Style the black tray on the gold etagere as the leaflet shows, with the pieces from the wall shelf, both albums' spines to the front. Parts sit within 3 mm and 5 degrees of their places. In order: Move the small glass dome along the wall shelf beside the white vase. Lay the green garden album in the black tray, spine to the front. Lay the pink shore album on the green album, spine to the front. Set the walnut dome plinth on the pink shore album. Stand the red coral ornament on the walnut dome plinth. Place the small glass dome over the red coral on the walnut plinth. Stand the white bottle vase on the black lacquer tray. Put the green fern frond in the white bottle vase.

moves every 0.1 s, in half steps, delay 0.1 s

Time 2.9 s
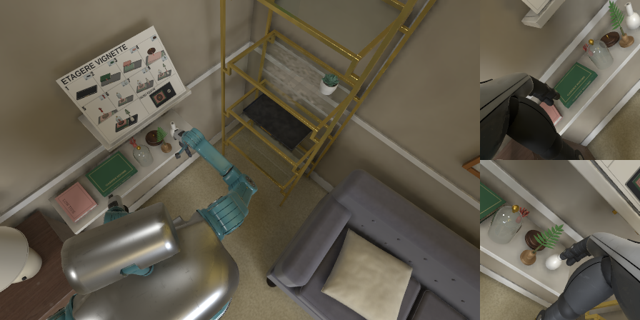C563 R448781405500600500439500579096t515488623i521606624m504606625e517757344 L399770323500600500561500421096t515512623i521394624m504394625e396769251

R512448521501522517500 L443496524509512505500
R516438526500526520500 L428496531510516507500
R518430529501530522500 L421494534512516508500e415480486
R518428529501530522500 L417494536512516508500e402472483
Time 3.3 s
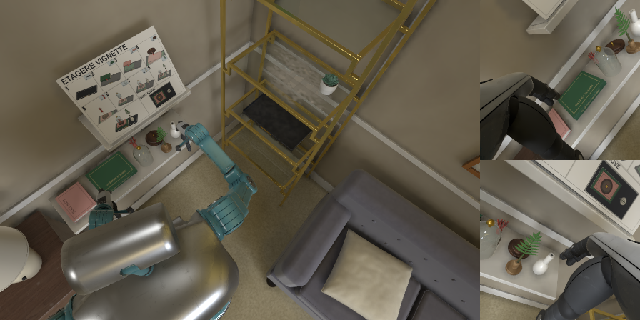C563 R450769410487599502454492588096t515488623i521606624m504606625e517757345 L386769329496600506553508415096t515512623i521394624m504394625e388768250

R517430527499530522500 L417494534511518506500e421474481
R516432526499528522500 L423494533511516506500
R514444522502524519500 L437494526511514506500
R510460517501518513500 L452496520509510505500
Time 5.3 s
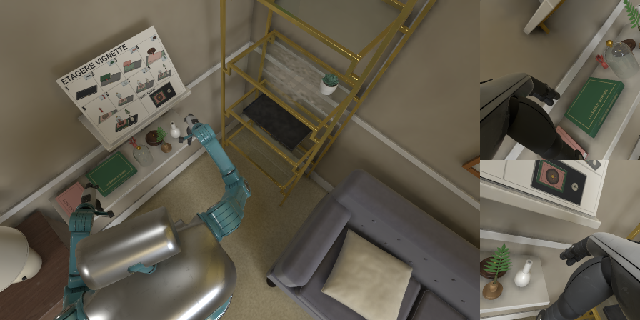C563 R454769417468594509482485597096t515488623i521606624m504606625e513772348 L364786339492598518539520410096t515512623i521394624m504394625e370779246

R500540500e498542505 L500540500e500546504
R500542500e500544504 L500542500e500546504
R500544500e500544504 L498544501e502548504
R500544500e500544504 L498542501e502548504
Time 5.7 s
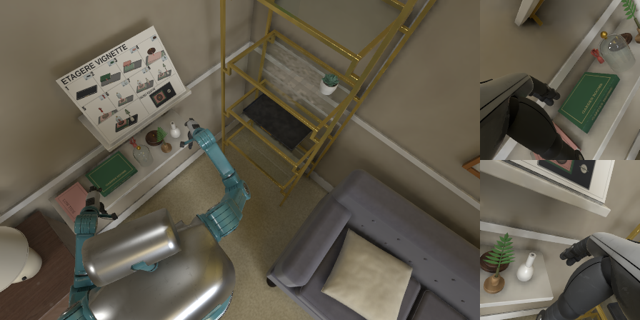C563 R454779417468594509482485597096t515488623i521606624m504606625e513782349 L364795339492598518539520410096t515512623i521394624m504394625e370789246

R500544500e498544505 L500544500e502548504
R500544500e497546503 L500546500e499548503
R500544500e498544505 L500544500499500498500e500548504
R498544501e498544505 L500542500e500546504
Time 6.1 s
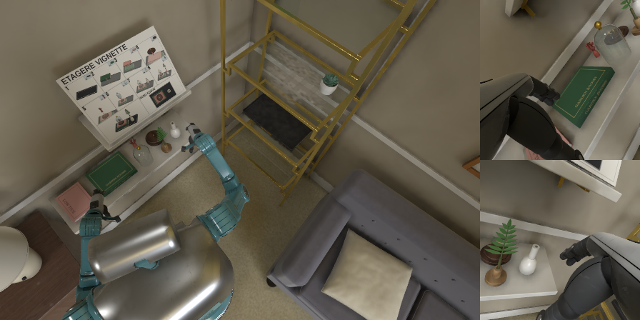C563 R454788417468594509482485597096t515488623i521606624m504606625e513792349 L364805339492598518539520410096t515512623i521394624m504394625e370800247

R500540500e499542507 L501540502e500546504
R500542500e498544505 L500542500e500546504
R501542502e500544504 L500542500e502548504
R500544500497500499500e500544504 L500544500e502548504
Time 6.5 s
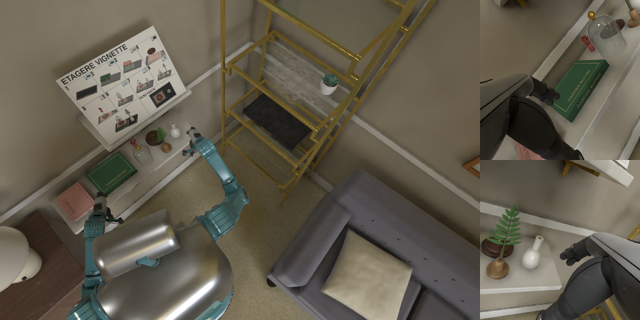C563 R454797417468594509482485597096t515488623i521606624m504606625e513801350 L364813339493598518539519410096t515512623i521394624m504394625e370810248

R500542500e501542506 L500542500e500546504
R500540500500500500500e500544504 L500540500e500546504
R500538500e500544504 L500540500e500546504
R500542500e499544503 L500542500e502548504
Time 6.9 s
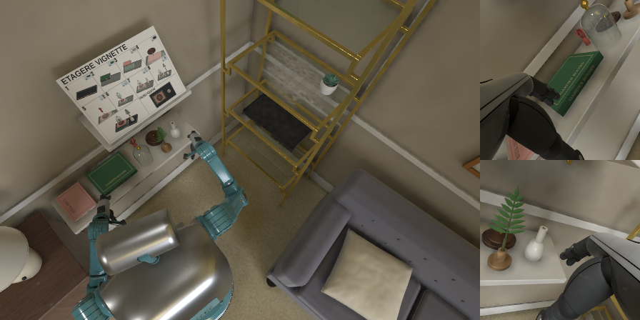C563 R454806417468595508482486597096t515488623i521606624m504606625e513810351 L364822339493598518539519410096t515512623i521394624m504394625e370820248

R500542500e502544504 L500542500e502548504
R500540500e500544504 L500540500e501548506
R500536500e501542506 L500536500e502548508
R500530500e500540509 L500530500e501546511
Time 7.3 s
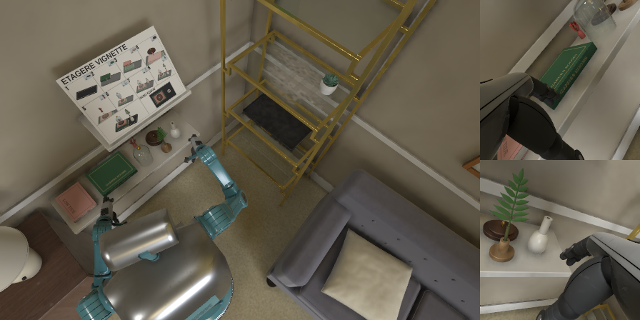C563 R454815417468595508482486597096t515488623i521606624m504606625e513820352 L364831339493598518539519410096t515512623i521394624m504394625e371830249

R502522499e501534511 L500522500e501540513
R500514500e501522506 L500514500501500502500e503526507
R500506500e501508502 Le503510501
Re502500499
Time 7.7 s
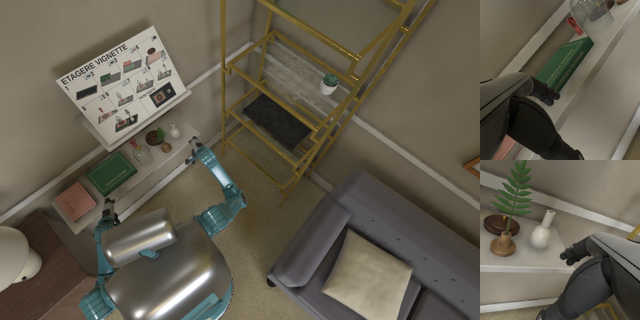C563 R454819417468594508482485597096t515488623i521606624m504606625e513827354 L364835339492598518539520410096t515512623i521394624m504394625e371838252

R502502499500500500500 L502502499
R500502500
hold
hold
R500502500t500497499i500504498m500502499
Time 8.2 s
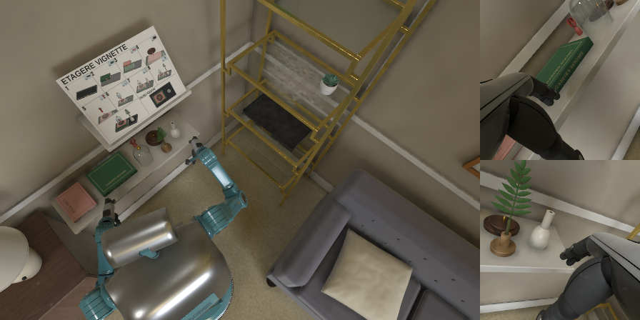C563 R454818417468594508482485597096t515488623i521606624m504606625e513827354 L365835338492598518539520410096t515512623i521394624m504394625e371838251

Rt499489495i500513494m500508496
Rt499482489i500516490m500517489
Rt501480486i500520485m500518487
Rt500486488i500514488m500512490
Rt502493493i500509492m500509493
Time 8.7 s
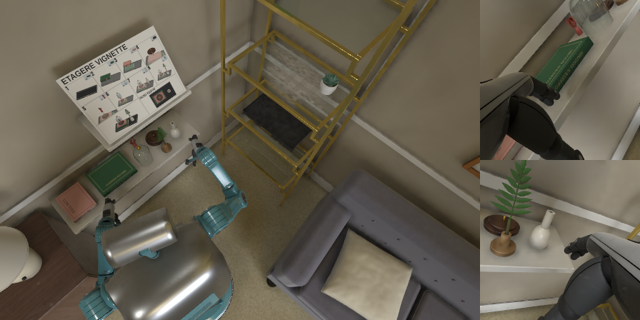C563 R454819417468594508482485597096t515471613i521621615m504622616e513827354 L365835338492598518539520410096t515512623i521394624m504394625e371838251

Rt499498497m500505496
Rt500499499
R497500499501502502500t500502502i500496504m500496503
R485492500501508506500t500508507i500490508m500490508
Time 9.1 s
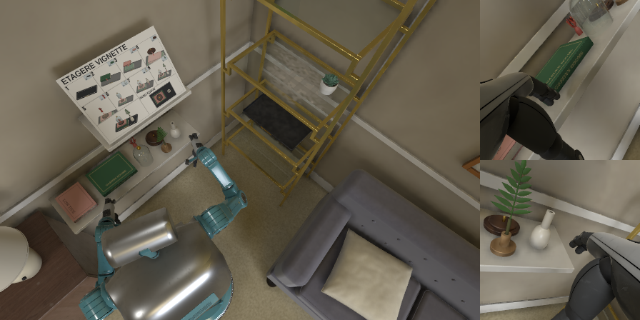C563 R454819417468594508482485597096t515464607i521630607m504630609e513827354 L365835338492598518539520410096t515512623i521394624m504394625e371838251

R467484500501514511500t500512509i500486510m500488509
R447476500501524517500t500511508i500486510m500488509
R435470501501530522500t500508505i500489507m500489507
R426466501501534526500i500494504m500495504
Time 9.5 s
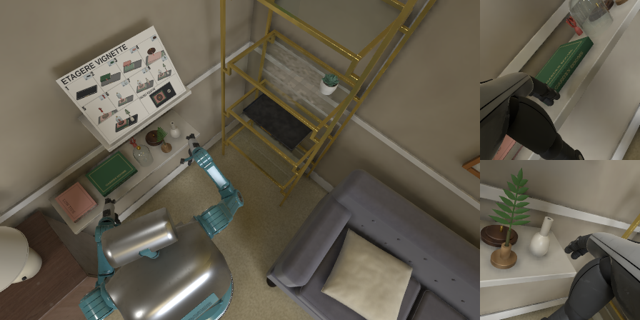C563 R448816417462592513494484598096t515475615i521617618m504618618e507828355 L365835338492598518539520410096t515512623i521394624m504394625e371838251

R424470497502534528500t500504502i500497501m500496502
R425482490501534526500t500504502
R426496483501534526500t500503502i500497501m500497501
R427508476501534526500t500508502i500489503m500493501e437516467
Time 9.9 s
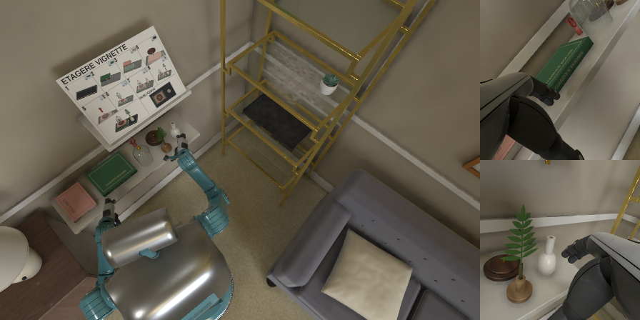C563 R431809417450583524521485596096t515481619i521610622m504611623e489830355 L365835338492598518539520410096t515512623i521394624m504394625e371838251

R429518469501534526500t500497499i500501500m500500501e458510475
R430522468501534526500t500506502i500499500m500499500e467504485
R429522469501534526500t500498500i500506498m500503499e457504478
R429522469503534525500i500503499e442504465
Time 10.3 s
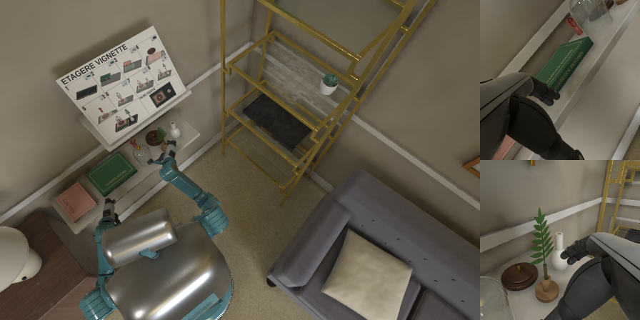C563 R416812412443572538547491588096t515484621i521607623m504608624e478832350 L365835338492598518539520410096t515512623i521394624m504394625e371838251

R433522469502532523500m500502500e436502457
R444516475500526520500e446500463
R459512482500520515500
R477506488500510509500
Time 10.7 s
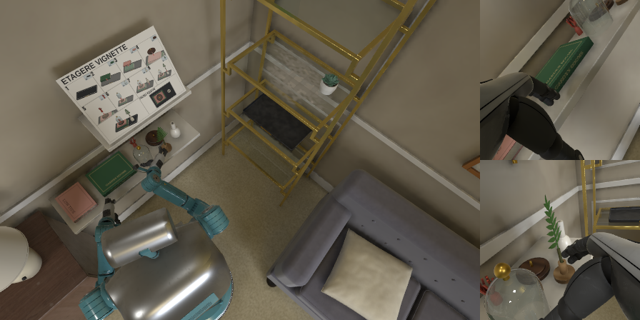C563 R402816406442562553567500574096t515484621i521610622m504610623e466833343 L364835338492598518539520410096t515512623i521394624m504394625e371838251

R491502495
R500500500500500500500
hold
R499502503
R494508507
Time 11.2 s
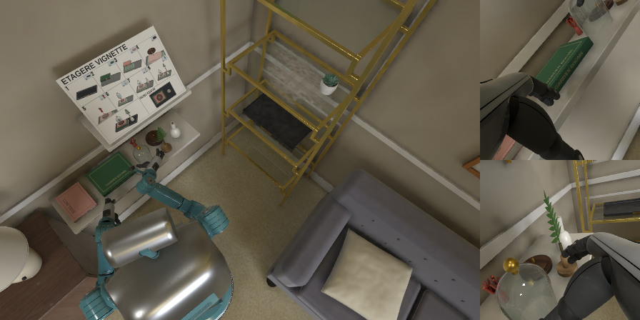C563 R399816405442560555570502571096t515484621i521610622m504610623e463832340 L365835338492598518539520410096t515512623i521394624m504394625e371838251

R488514512
R480520518
R472526521e498490519
R470530525e502486532
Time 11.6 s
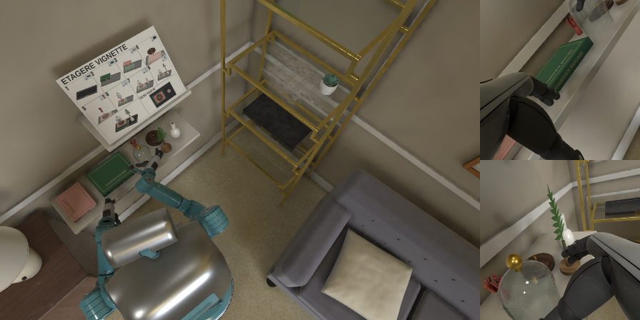C563 R396819408442560555570502571096t515484621i521610622m504610623e462832341 L365835338492598518539520410096t515512623i521394624m504394625e371838251

R472528526e503484536
R475526522e502484534
R480522518e503484531
R484514514e502488523
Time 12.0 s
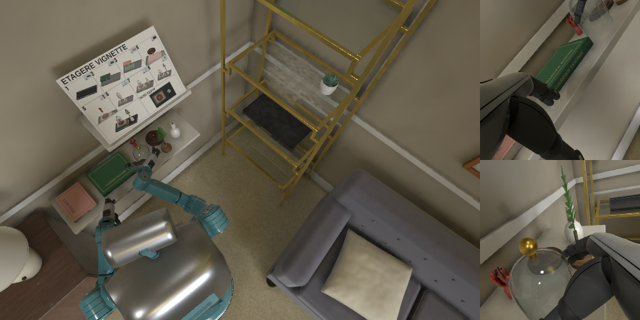C563 R390825413442560556570502571096t515484621i521610622m504610623e462829348 L365835338492598518539520410096t515512623i521394624m504394625e371838251

R491508509e501492517
Re502496510
hold
hold
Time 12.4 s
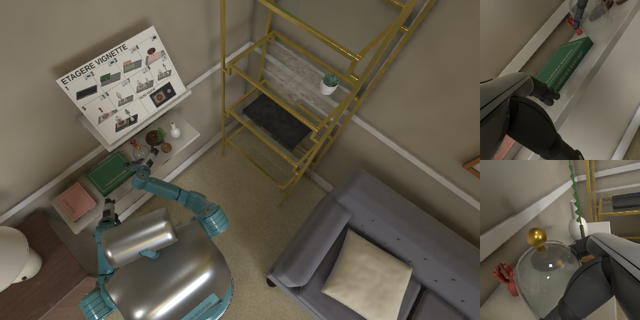C563 R388827415442560555570502571096t515484621i521610622m504610623e462827352 L365835338492598518539520410096t515512623i521394624m504394625e371838251

Rt500503502i500497502m500497502
Rt500505502i500495502m500495502
Rt500506503i500494503m500495502
Rt500505502i500495502m500495501
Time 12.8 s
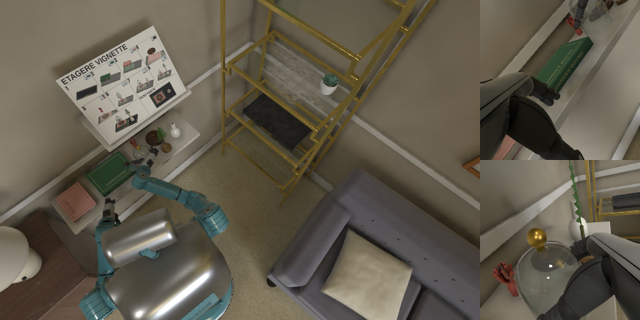C563 R388827415442560555570502571096t515487622i521606624m504607625e462827352 L365835338492598518539520410096t515512623i521394624m504394625e371838251

Ri500498501m500495500
Rt500503501i500498501m500496500
Rt500498500i500497501m500496500
Ri501500500m500495500
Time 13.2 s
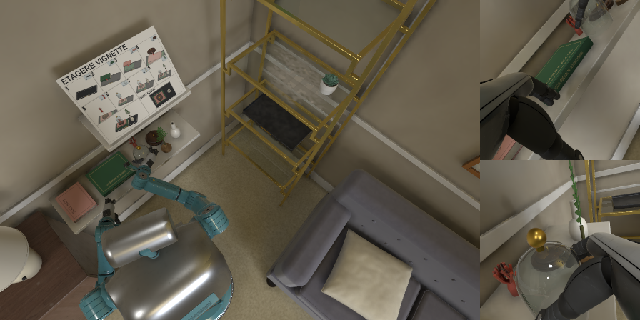C563 R388827415442560555570502571096t515490624i521603625m504601625e462827352 L365835338492598518539520410096t515512623i521394624m504394625e371838251

Ri500501500
Rm500495500
Rm500495500
Rm500495500
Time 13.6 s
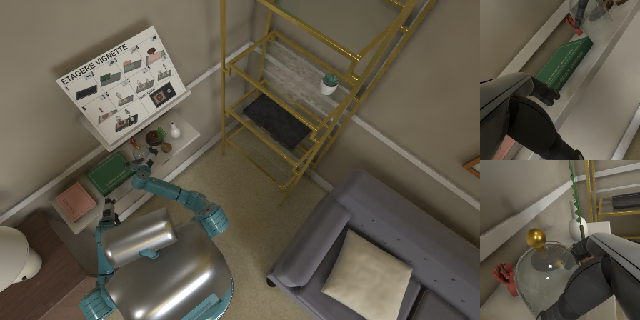C563 R388827415442560555570502571096t515488623i521603625m504596625e462827352 L365835338492598518539520410096t515512623i521394624m504394625e371838251

Rt500503501i500497501m500499500
Rt500509503i500493502m500498500
Rt500516504i500489503m500496500
Ri500491502m500495500
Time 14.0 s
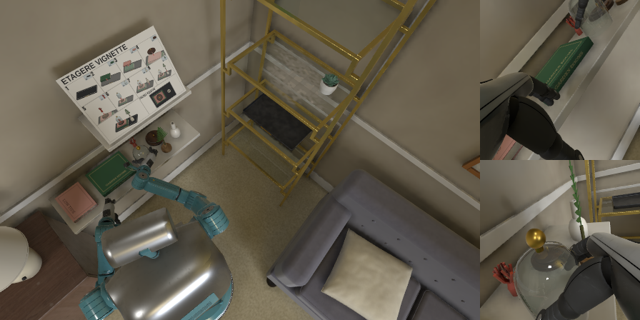C563 R388827415442560555570502571091t515491624i521599626m504594625e462827352 L365835338492598518539520410096t515512623i521394624m504394625e371838251

Rt500515503i500490501m500491500
hold
Ri500493501
Rm500490499
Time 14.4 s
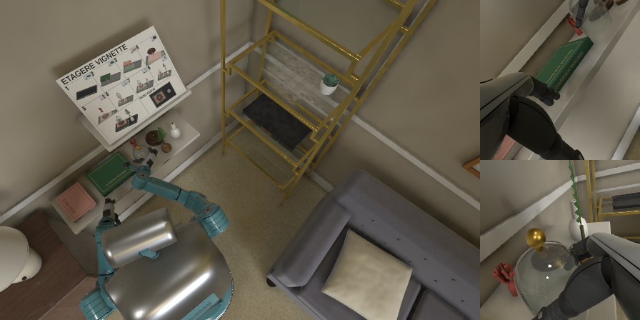C563 R388827415442560555570502571086t515494625i521596627m504594625e462827352 L365835338492598518539520410096t515512623i521394624m504394625e371838251

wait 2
R501492502
R500484500
R505472498
R512468492501498502500
R526472486500496500500
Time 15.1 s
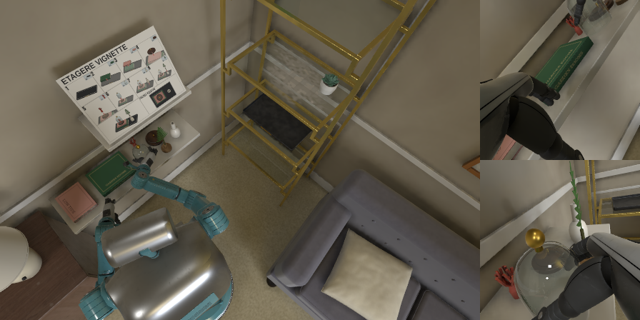C563 R388824415442560555570502571086t515494625i521596627m504594625e462826352 L365835339492598518539520410096t515512623i521394624m504394625e371838251

R540482477500494500500
R547490474500492500500
R553496471500492500500e554518497
R555496471500492500500e558516498
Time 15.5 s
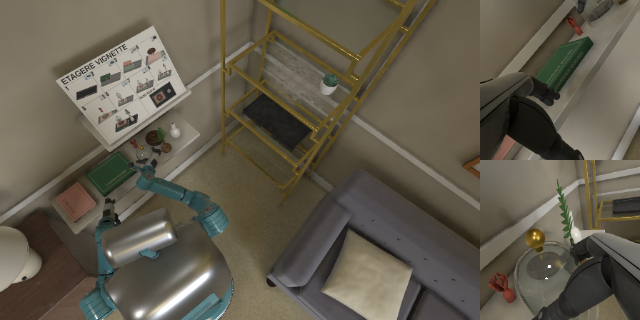C563 R396820410440560553567502574086t515494625i521596627m504594625e468829352 L365835338492598518539520410096t515512623i521394624m504394625e371838251

R555496471500492500500e557516494
R556498472500492500500e556516492
R554498478500492500500e557512494
R554494497500494500500t499511502m501490500e557504500
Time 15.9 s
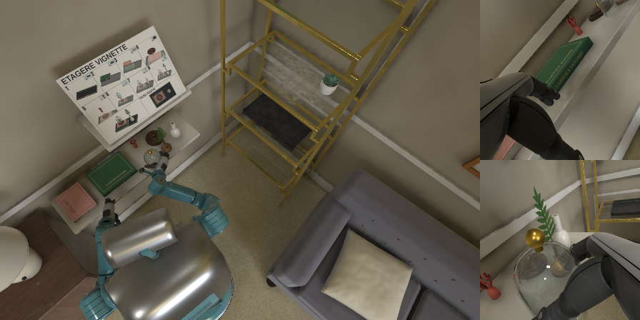C563 R407819404436560549562502578086t515494625i521596627m504594625e481833351 L365835338492598518539520410096t515512623i521394624m504394625e371838251

R554492522500494500500e560494510
R553492553499492498500
R552490575500492500500
R553488586500492500500
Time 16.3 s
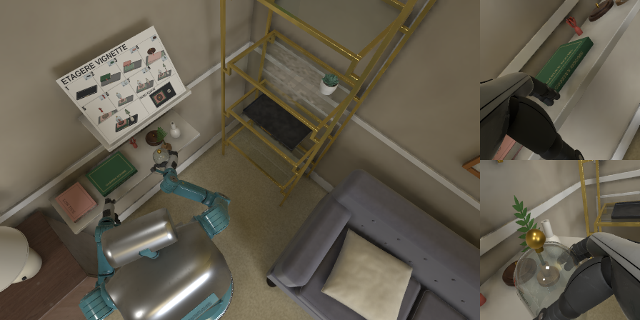C563 R419818408434560546558502581086t514494625i521595627m504594625e493832352 L365835338492598518539520410096t515512623i521394624m504394625e371838251

R553486588500494500500e556470531
R556486589500494500500e554466532
R556486589500494500500e550466528
R553488588500492500500e544466524
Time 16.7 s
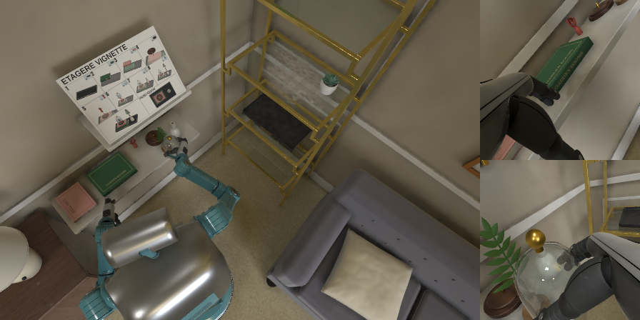C563 R430815426432560542554502584086t514494625i521595627m504594625e505826359 L365835338492598518539520410096t515512623i521394624m504394625e371838251

R553486588500492500500e539464524
R553488588500494500500e533464524
R552490589503494501500e525464526
R540498592502490499500t501511503
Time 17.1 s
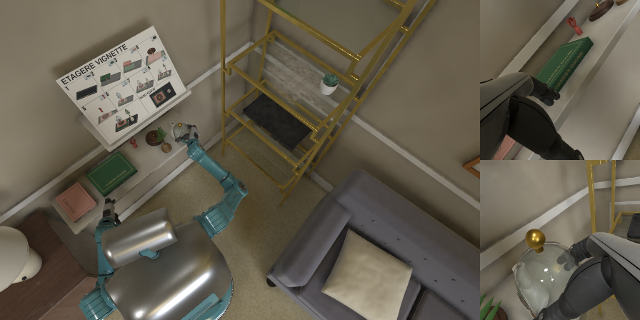C563 R441813445429560537549503587086t514494625i521595627m504594625e513818364 L365835338492598518539520410096t515512623i521394624m504394625e371838251

R528506595500486500500
R508520595500482500500
R491530592500480500500i499495501m500491500
R471528575501484497500
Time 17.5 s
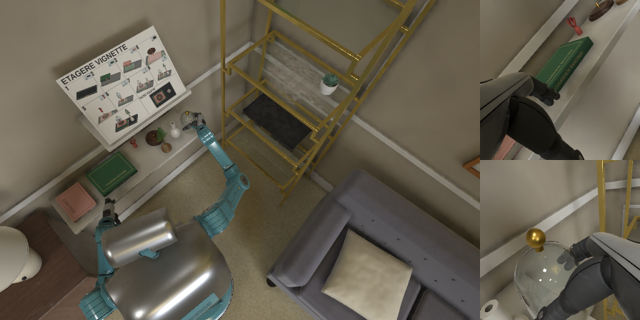C563 R447814464426560530539503592089t515491624i521596627m504594626e513810371 L365835338492598518539520410096t515512623i521394624m504394625e371838251

R453522557501490497500
R436516538502494499500
R429514528500496500500
R425512523
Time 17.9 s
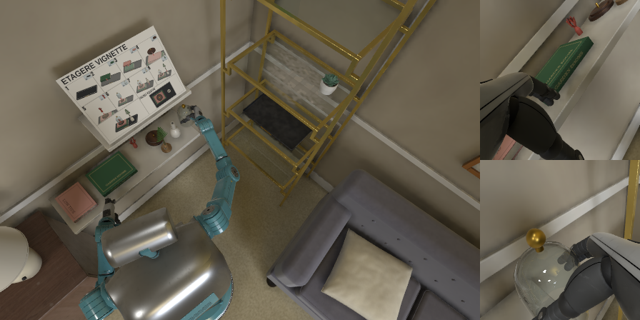C563 R439819477423560523531503595086t515494625i520596627m504594626e500805379 L365835338492598518539520410096t515512623i521394624m504394625e371838251

R429510522502498499500
R440508519
R456506514
R477502506499500498500
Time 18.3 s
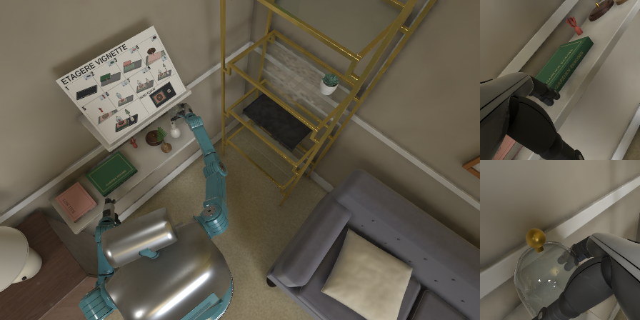C563 R425821482423560522529502596086t515494625i520596627m504594626e485800382 L364835339492598518539520410096t515512623i521394624m504394625e371838251

R492500502
hold
hold
R500502500t500510502i501494501m500490500
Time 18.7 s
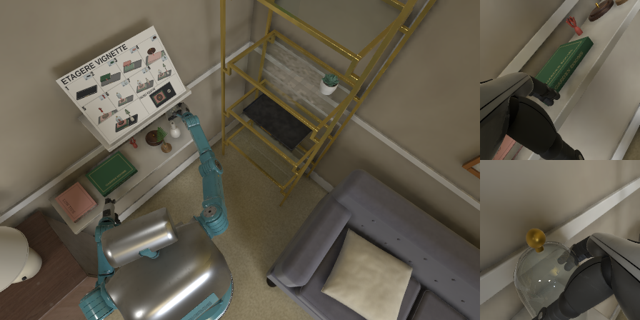C563 R422822483423560522529503596086t515494625i520596627m504594626e481797383 L365835339492598518539520410096t515512623i521394624m504394625e371838251

R500506500501500502500
R501512502
R501516502
R500516500502500499500
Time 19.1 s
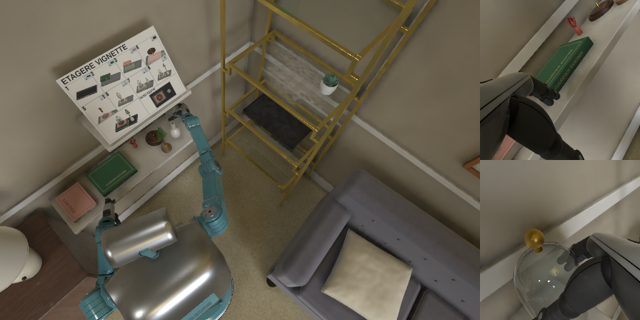C563 R422824484423560522529502596086t515493625i521595627m503593626e481798383 L365835338492598518539520410096t515512623i521394624m504394625e371838251

R500516500
R500514500
R500510500t500508502i500496501m501493500
Rt500503501i500499500m500498500
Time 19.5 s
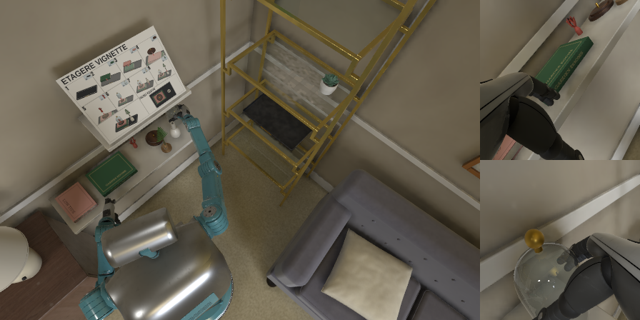C563 R422827484423560522529502596086t515493625i521595627m504593626e480798382 L365835338492598518539520410096t515512623i521394624m504394625e371838251

Rt500501500i500501500m500501500
Rt500501500
Rt500499500i500501500m500502500
Ri500501500m500502500
Rt500495498i500506498m500507500
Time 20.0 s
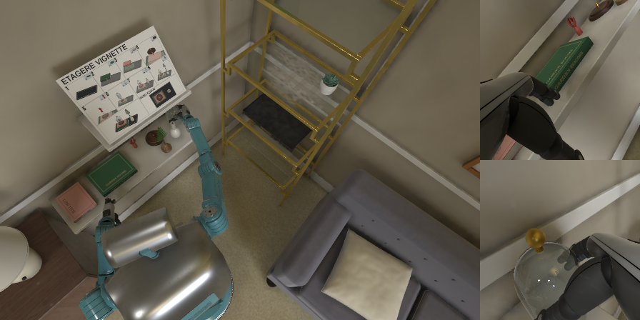C563 R422827484423560522529502596091t515491624i521598627m504595626e480798382 L365835338492598518539520410096t515512623i521394624m504394625e371838251

Rt500495497i500509497m500511499
Rt500496498i500509497
Rt500499500i500504499
hold
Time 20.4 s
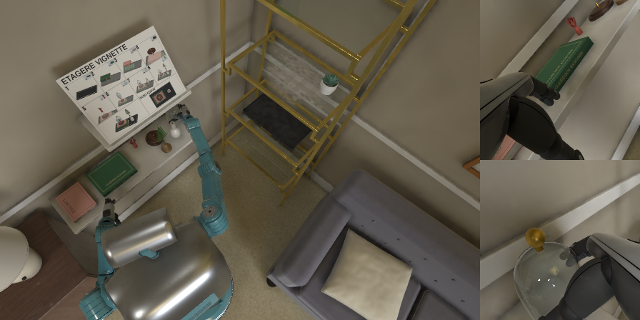C563 R422827484423560522529502596096t515486622i521607624m504606625e480798382 L365835338492598518539520410096t515512623i521394624m504394625e371838251

R505496498
R512488497
R525480493
R535472490
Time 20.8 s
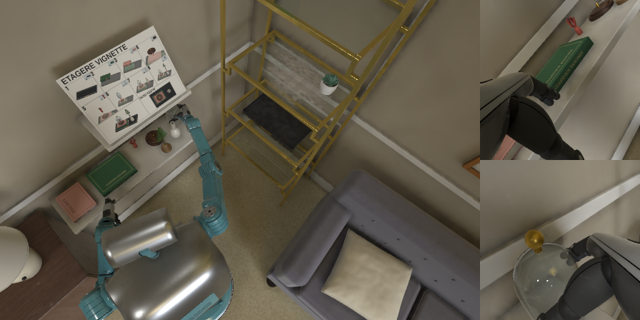C563 R423826483423560522529502596096t515486622i521607624m504607625e482799382 L365835338492598518539520410096t515512623i521394624m504394625e371838251

R543468489
R547464487
R541468488
R532476492e539498498
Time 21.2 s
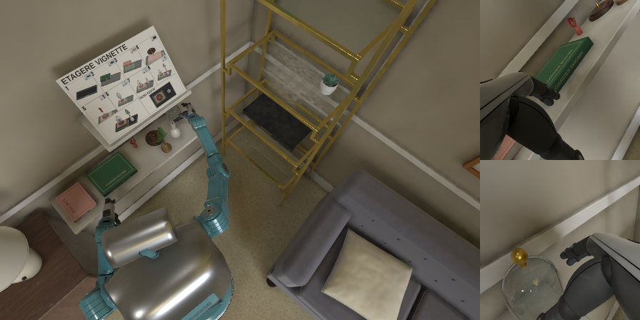C563 R432819481423560522529501596096t515486622i521607624m504607625e492802381 L365835338492598518539520410096t515512623i521394624m504394625e371838251

R516486497
hold
R499500498
hold
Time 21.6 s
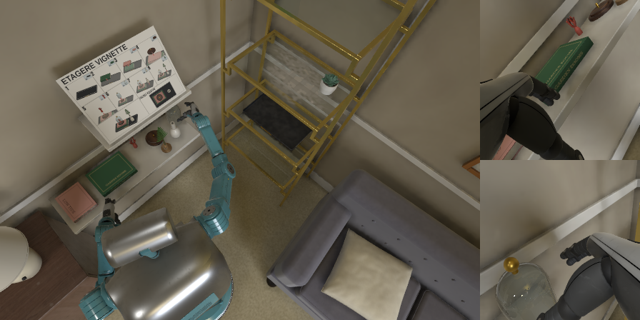C563 R436816480423560522529502596096t515486622i521607624m504607625e497802381 L365835338492598518539520410096t515512623i521394624m504394625e371838251

hold
hold
Li499500500m500507500
Li497500500m500533494
Li495500500m501555473
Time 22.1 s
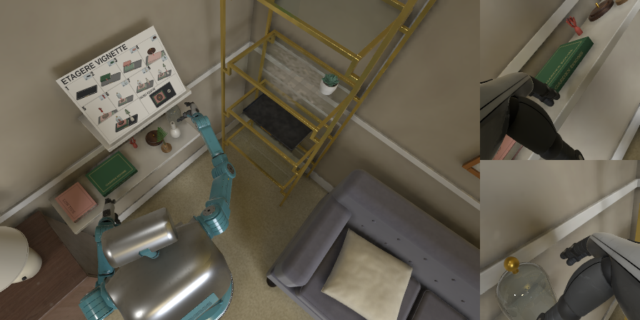C563 R436816480423560522529502596096t515486622i521607624m504607625e497802381 L365835338492598518539520410096t515512623i521394624m504399625e371838251

Li495500500m502550457
Lm502527461
hold
Lm500503492
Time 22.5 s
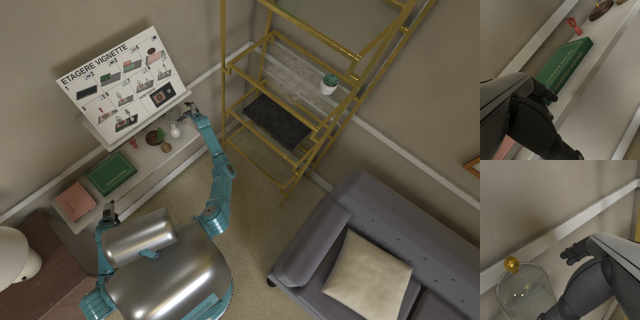C563 R436816480423560522529502596096t515486622i521607624m504607625e497802381 L365835338492598518539520410072t515512623i515395624m506456582e371838251

Lm500500495
Lm500500496
hold
Rt500501500
Ri500499500
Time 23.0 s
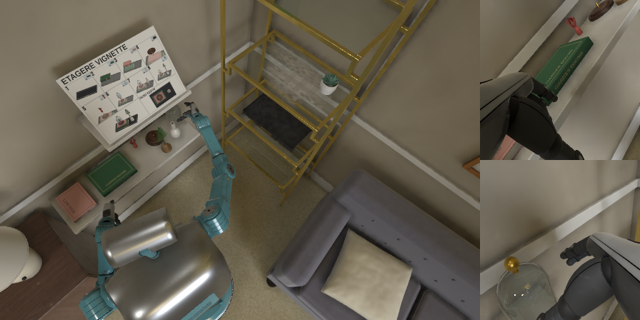C563 R436816480423560522529502596096t515486622i521607624m504607625e497802381 L365835338492598518539520410072t515512623i515395624m506457574e371838251

hold
Rm500499500
hold
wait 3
R509504485500498500500t500505501i500497501m500498500 L493496503499500498500t500499500i500504501
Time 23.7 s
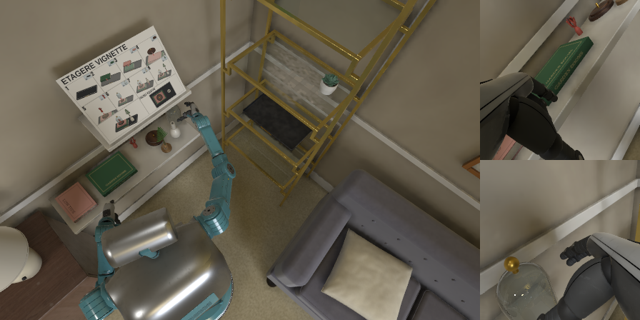C563 R436816480423560522529502596096t515487622i521606624m504606625e497802381 L365835338492598518539520410072t515512623i515395624m506457574e371838251

R520506467501494497500t500514502i500488502m500493500 L486494508499498498500t500494502i500512502e479490507
R532510450502492495500t500518501i500483501m500488500 L482490513501496497500t500488501i500517501e466486511
R537512437501490493500t500515501m500487500 L477488513500494496500t500485501i500514501e470486516
R533514428500488491500t500513500i500489500m500488500 L474486514499494494500i500511500
